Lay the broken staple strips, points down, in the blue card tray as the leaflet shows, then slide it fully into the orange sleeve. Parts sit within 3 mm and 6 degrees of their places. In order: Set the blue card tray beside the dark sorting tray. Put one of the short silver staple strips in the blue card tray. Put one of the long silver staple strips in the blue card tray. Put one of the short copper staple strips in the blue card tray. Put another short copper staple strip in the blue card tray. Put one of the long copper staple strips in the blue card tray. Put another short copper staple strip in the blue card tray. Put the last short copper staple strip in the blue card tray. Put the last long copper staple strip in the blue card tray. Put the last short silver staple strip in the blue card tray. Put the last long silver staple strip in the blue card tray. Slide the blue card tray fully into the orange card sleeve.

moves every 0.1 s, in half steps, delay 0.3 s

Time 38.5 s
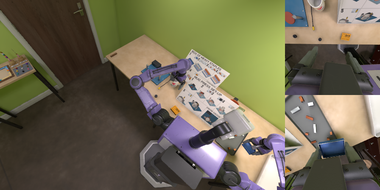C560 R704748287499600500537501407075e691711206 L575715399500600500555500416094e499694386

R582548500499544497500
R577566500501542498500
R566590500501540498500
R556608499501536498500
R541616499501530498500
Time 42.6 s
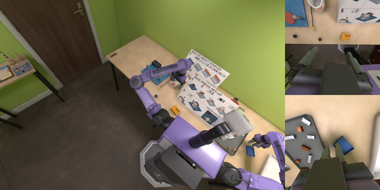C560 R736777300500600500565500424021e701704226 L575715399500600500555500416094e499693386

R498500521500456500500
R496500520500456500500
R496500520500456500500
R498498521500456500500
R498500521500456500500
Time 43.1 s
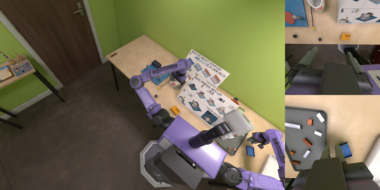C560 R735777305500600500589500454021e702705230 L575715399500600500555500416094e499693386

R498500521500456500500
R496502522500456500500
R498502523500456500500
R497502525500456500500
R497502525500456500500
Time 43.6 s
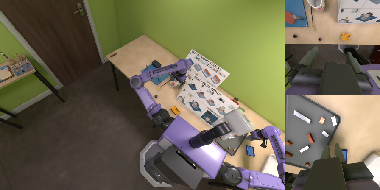C560 R734777309499600500599500484021e703705234 L575715399500600500555500416094e499693386

R496504526502456501500e503510519
R495506528502456501500
R497506529500458500500
R496508531500460500500
R497508525500470500500
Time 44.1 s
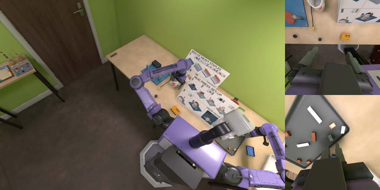C560 R734778315499600499598501518021e704705239 L575715399500600500555500416094e499693386

R498506516501482498500
R500500506501494498500
hold
hold
hold
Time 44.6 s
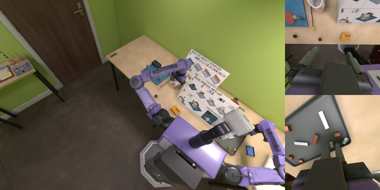C560 R733779321500600499590501545021e704706244 L575715400500600500555500416094e499693386

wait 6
R496514499500510500500
R493528497500520500500
R491538496500520500500
R494534498
R499522497500504500500
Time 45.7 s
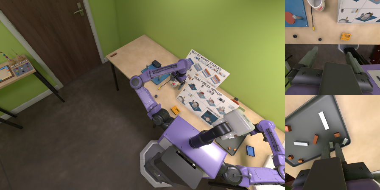C560 R733779321500600500590500543021e704706244 L575715399500600500555500416094e499693386

hold
R500500500
hold
R500498500500500500489
R500500500
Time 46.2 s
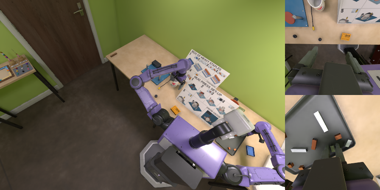C560 R732786320500600499594500535021e704708245 L575715399500600500555500416094e499693386

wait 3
R500500500500500500497
hold
hold
R500484500
R501468496500502500500e498496484
R505454483500512500500
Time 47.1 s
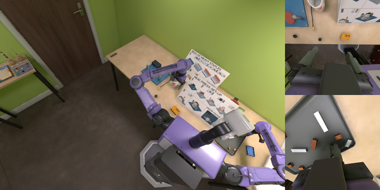C560 R732786320500600499594500535012e704708245 L575715399500600500555500416094e499693386

R509454465500522500500
R515466450500532500500
R519484441500536500500
R520496437500540500500
R520500437500540500500
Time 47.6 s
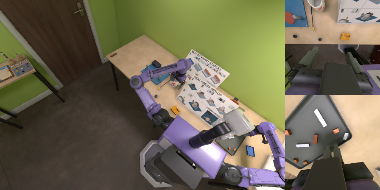C560 R733778317500600500596500527012e704706241 L575715400500600500555500416094e499694386

R519500436500540500500
R519502435500540500500
R521506431500540500500
R523512430500538500500
R520516439500530500500
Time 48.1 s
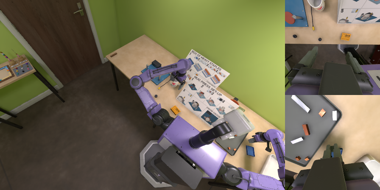C560 R737777303500600500600500496012e702706229 L575715399500600500555500416094e499694386

R514516454498520499500
R508510475498510499500
hold
R501500498
hold
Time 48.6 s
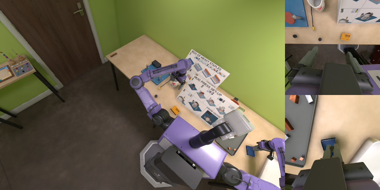C560 R742780289500600500596500472012e699709219 L575715399500600500555500416094e499694386

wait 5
R502502507
R503506514
R504510517
R504512512502498501500
R502512505
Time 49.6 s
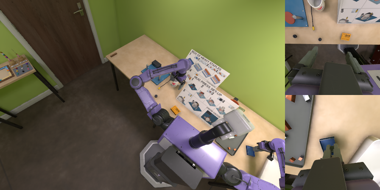C560 R742780289501600500596499472012e699709219 L575715399500600500555500416094e499694386

R499510502
R500510500500500500500
R500510500
R503510503
R507508505
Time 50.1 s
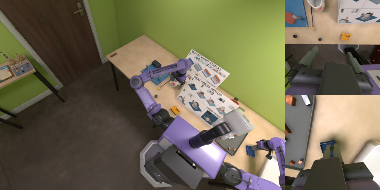C560 R742783291500600501596500472012e700709221 L575715399500600500555500416094e499694386

R507506505
R506504502
hold
hold
R500500500
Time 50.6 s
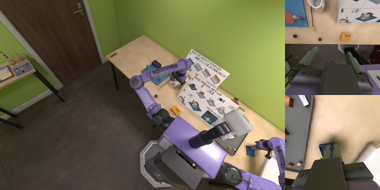C560 R743785292500600500596500472012e700709223 L575715399500600500555500416094e499694386

hold
hold
R500500500500500500509
hold
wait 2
R500490500
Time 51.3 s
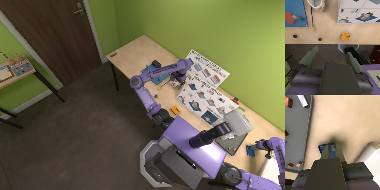C560 R744785292500600501596500472021e700709223 L575715399500600500555500416094e499694386

R500474500500502500500
R491462505500508500500
R475458514500522500500e495498490
R461466521500532500500
R454480525500540500500
R453494527499542502500
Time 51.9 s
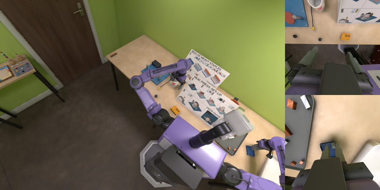C560 R742780293500600501595500468021e700708222 L575715399500600500555500416094e499694386

R450500528499542502500
R450502528499542502500
R450500528500542500500
R450500528500542500500
R450500528500542500500
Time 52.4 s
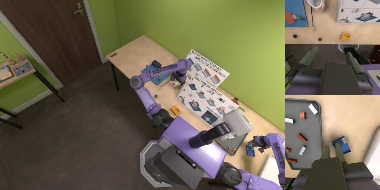C560 R732777299500600500580500439021e700707223 L575715399500600500555500416094e499694386

R450498528500542500500
R451500526500544500500
R451500526499544502500e505496515
R450500528499542502500e505492519
R450502530499542502500e506490524
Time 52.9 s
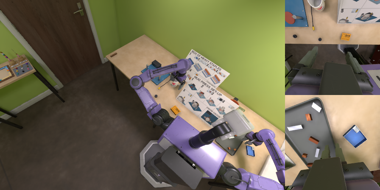C560 R721777304501600500558500419021e700705225 L575715399500600500555500416094e499694386

R445506530500542500500e505486526
R448508529500538500500
R451512526502532501500
R467510519502522501500
R481506510
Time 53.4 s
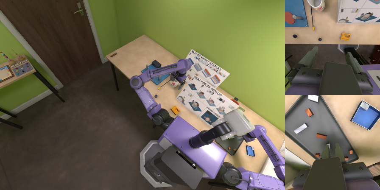C560 R710778311500600499528499404021e701702230 L575715399500600500555500416094e499694386

hold
R500500500500500500500
hold
hold
hold
hold
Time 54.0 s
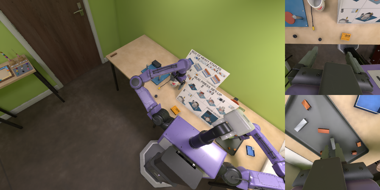C560 R704779314500600500515500401021e702701233 L575715399500600500555500416094e499693386

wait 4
R501512498
R500526496
R500534496
R501532498
R501520498
hold
R500500500
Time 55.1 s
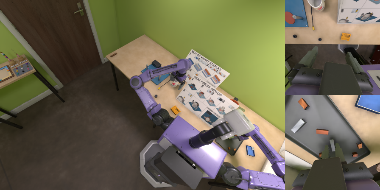C560 R704783313500600500516500401021e702702234 L575715399500600500555500416094e499693386

hold
R500500500500500500489
R500500500
hold
R500500500500500500497
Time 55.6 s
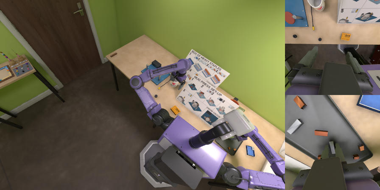C560 R705785313500600500516500401021e703702234 L575715399500600500555500416094e499693386

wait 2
R500482500
R503464497500498500500
R514452491500486500500e494496476
R528456479499474502500e494504467
R538472470499462504500e494510467
R544486466499458504500e494512467
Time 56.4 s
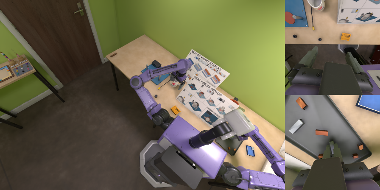C560 R705783313500600500516500401012e702701234 L575715400500600500555500416094e499693386

R546498466499456504500e495514474
R546500466499458504500e495514479
R546502466497458503500e495512479
R546500466497458501500
R546500466497456501500
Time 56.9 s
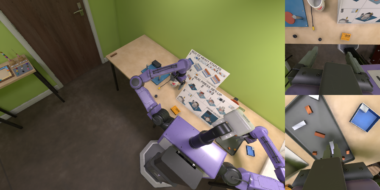C560 R714777307498600499545501410012e701704226 L575715399500600500555500416094e499693386

R546500464497456501500
R546500466497458501500
R546500466497458501500
R546500464497458501500
R546502464497456501500
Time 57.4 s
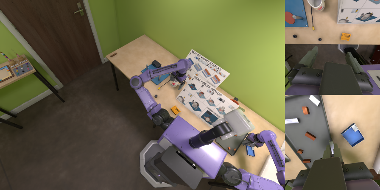C560 R724777299497600497572500430012e700706222 L575715399500600500555500416094e499693386

R549504463497456501500
R551508462497458501500
R548510465497464501500
R540512470497472501500
R524508482498484499500
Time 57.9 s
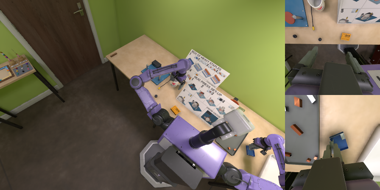C560 R733777292497600494589500455012e699707221 L575715399500600500555500416094e499693386

hold
hold
hold
hold
hold
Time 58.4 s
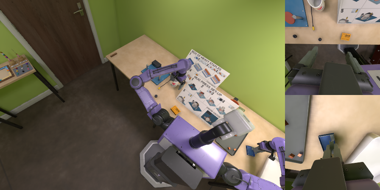C560 R741779286497600492596500473012e699708220 L575715399500600500555500416094e499693386

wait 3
R497502492
R495506485
R494508483
R493508484
R494506487
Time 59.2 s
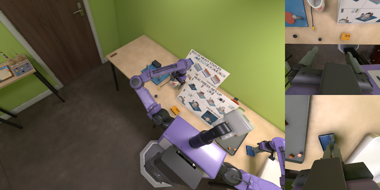C560 R741779286498600492596500473012e699708219 L575715400500600500555500416094e499693386

R497506490
R500508496
R499510497
R500510500
R500508500
